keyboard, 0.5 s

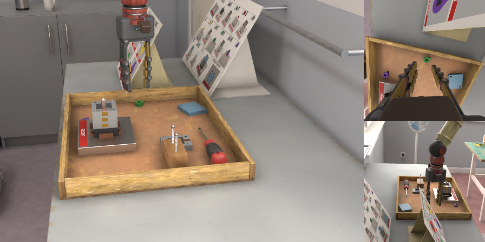R -123 413 1229, -1 100 -1, 90 1 44, 42. Base. Camera 494, 0 40 92, 100 0 0

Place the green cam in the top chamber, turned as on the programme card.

> d3 f8 w11
